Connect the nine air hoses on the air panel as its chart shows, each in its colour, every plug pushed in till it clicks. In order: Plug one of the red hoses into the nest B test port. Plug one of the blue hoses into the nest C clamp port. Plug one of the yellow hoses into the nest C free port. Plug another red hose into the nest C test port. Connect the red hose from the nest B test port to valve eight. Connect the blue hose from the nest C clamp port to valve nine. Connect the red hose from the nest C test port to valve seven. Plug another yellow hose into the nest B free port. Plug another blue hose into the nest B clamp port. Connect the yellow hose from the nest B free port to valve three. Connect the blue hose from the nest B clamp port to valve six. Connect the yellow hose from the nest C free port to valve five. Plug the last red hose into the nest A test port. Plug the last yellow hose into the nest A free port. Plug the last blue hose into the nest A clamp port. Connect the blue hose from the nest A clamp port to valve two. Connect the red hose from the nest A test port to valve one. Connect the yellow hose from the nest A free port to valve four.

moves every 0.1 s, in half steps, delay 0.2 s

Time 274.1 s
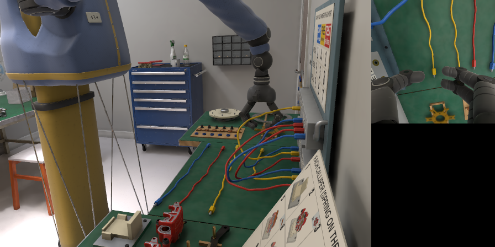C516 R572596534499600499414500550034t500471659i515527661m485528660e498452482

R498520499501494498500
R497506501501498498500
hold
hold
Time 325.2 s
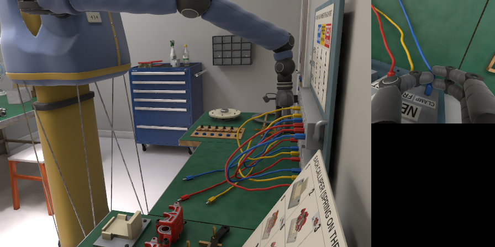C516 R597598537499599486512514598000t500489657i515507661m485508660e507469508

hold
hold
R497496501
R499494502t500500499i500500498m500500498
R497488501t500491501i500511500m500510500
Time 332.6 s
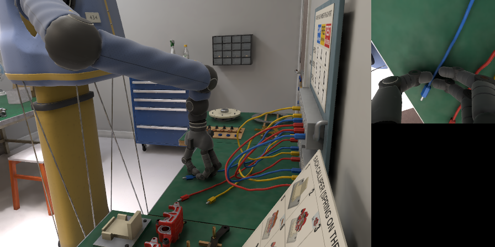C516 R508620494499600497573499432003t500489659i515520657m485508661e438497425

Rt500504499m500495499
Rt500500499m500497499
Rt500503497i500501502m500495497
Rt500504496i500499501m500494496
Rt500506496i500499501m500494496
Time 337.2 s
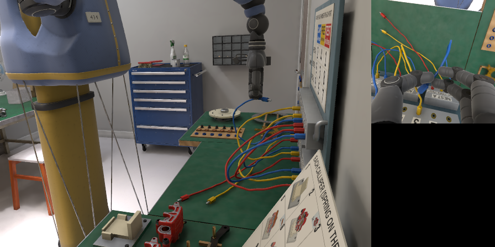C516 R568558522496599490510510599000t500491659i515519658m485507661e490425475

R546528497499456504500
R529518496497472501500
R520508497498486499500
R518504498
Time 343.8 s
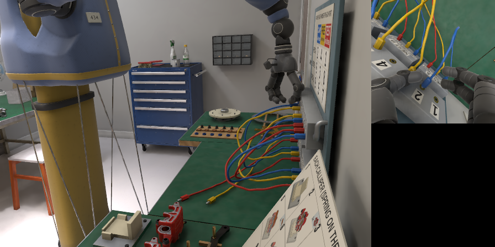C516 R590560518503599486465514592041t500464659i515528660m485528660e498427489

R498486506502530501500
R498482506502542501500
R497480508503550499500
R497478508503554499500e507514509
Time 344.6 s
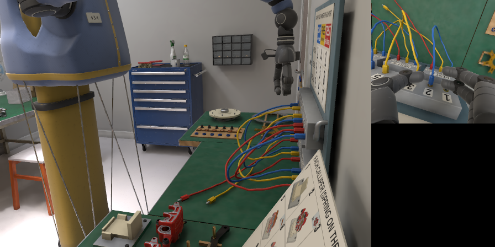C516 R589553520497599488521512597035t500470658i515528660m485528660e498430488

hold
R499498504499502502500
hold
R499496504500500500500
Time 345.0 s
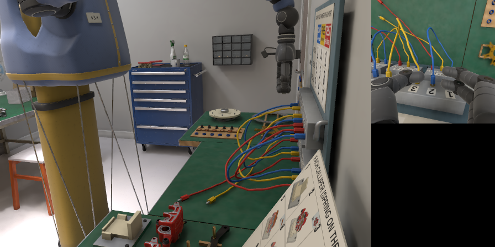C516 R589553520495599488529512595035t500470658i515528660m485528660e498431489

hold
hold
R497508501t500503500i500496500m500496500
R496518501t500511500i500490500m500489500
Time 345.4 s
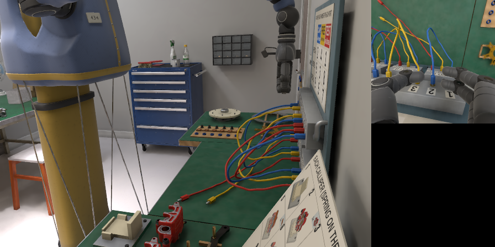C516 R589553520495599489529512595035t500470658i515528660m485528660e498431489

R496530499499502497500t500504498i500496498m500496498
R497536497t500500501i500498500m500498500
R495538496t500501500i500496500m500496500
R496534499t500502501i500496501m500496501
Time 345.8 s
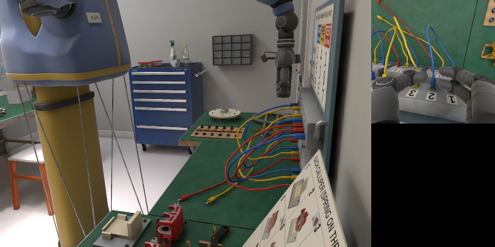C516 R589559519496599488530512595023t500476658i515522659m485522659e499435488

R498522499t500504500i500496500
R497510501t500503499i500498499m500498499
Rt500510495i500492496m500492496
R499500504t500501500i500499500m500499500
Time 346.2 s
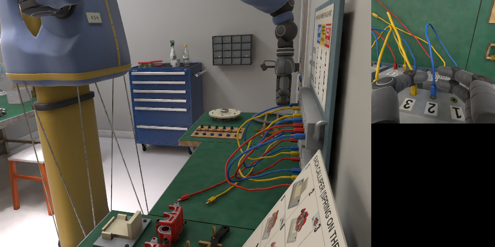C516 R588565518496599488530512595016t500479658i515518660m485518660e499438487

Rt500505498i500495499m500495499
Rt500497503i500504502m500504502
Rt500501502i500498502m500498502
Rt500503502i500497502m500497502
Rt500505500
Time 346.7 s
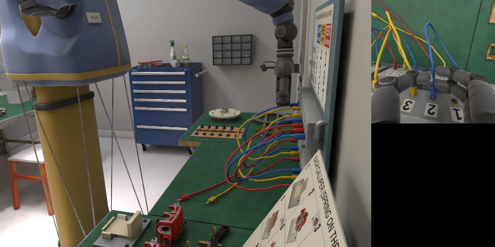C516 R588565519496599488530512595009t500483657i515515659m485515659e499439487

Rt500505500i500495500m500494500
Rt500504500i500494499m500494499
Rt500504500m500493499
Rt500504500i500495500m500498499
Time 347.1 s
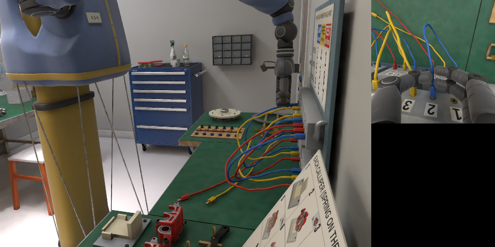C516 R589565519496599488530512595000t500488659i515510660m485511661e499439487

Rt500505499i500496500
Rt500502498i500500499m500495497
Rt500503497i500499498m500492496
Rt500505496i500497498m500491496
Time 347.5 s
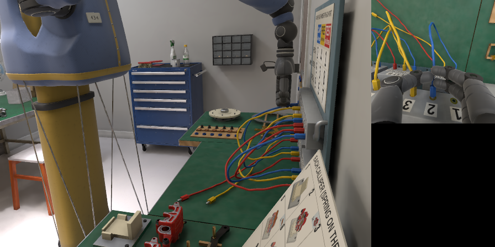C516 R589565519496599488530512595000t500491660i515504660m485512662e499439487

hold
hold
hold
hold
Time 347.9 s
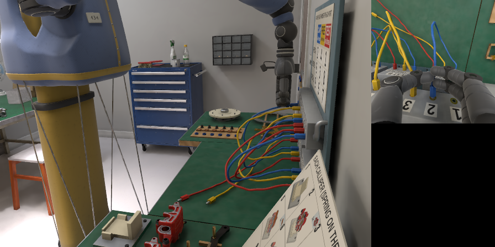C516 R589565519496599488530512595000t500491659i515503658m485510662e499439487

hold
R502496501
R507496498
R511496498
R513496498
R518496498
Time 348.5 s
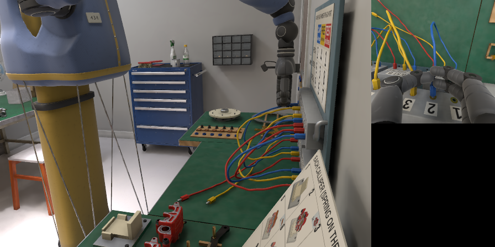C516 R589565518496599488529512595000t500491659i515503658m485510662e499439488

R521496495
R519496494
R520496492
R518496492
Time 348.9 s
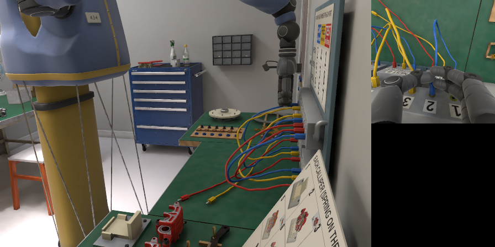C516 R591565519496599488529512595000t500491658i515503658m485510662e500440490

R514496492
R514494492
hold
hold
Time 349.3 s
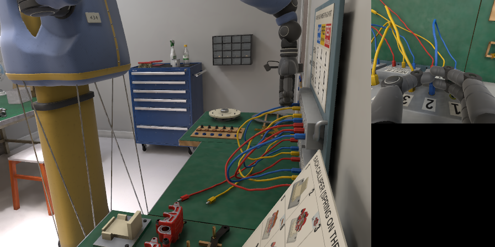C516 R592565519496599488529512595000t500491658i515503658m485510662e501440491

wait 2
R507496492
R502496494
R497496497
R494496500
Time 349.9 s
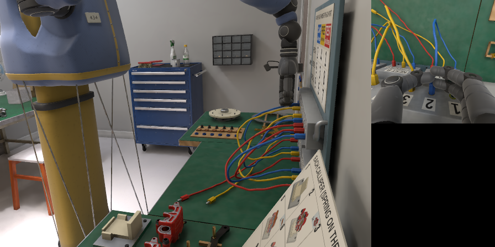C516 R592565519496599488529512595000t500491658i515503658m485511662e500440490

R491496501
R489496502
R489496502
R490496505
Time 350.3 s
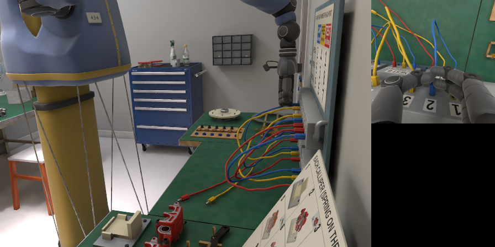C516 R591565518497599488529512595000t500491658i515503658m485510662e500439488

hold
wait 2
R495496502
R497494503t500499499i500505501m500497497
R496488505t500489501i500516502m500508498
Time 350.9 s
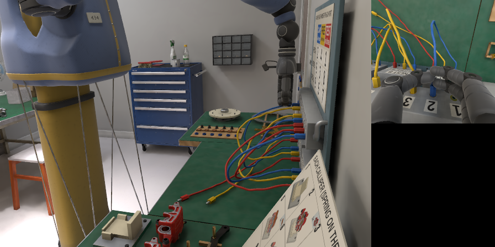C516 R590564518496599488530512595000t500491658i515502658m485510662e499439488

R494482506t500481501i500523502m500516498
R494476506t500482501i500520501m500516499
R490470509t500489501
R481458512500506500500t500496500e491468495
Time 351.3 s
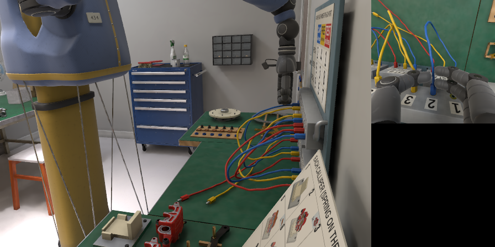C516 R589562519496599488530512595020t500478659i515520660m485521660e499437487

R464450510501518498500e484448486
R436466496499538496500t500500499e467464450
R410490478500556494500e453498413
R395514462503562492500e444498403
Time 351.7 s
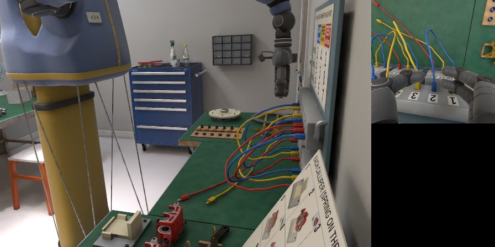C516 R584553520497599488539512591034t500471659i515527660m485528660e494428481

R391528456504562495500e439498405
R388536457504562495500e437518405
R389540460503560497500e435538404
R392542458503558497500e432546407
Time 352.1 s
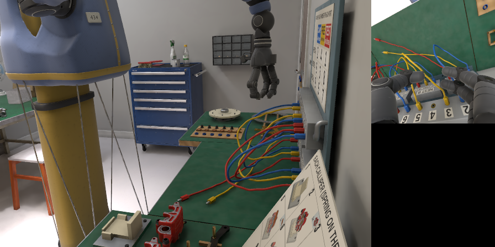C516 R562557511498600491575507565034t500471658i515528660m485528660e481428459

R392544457503558497500e428546412
R392546457503558497500e426546418
R398546454503558497500e424546423
R406548455503554499500
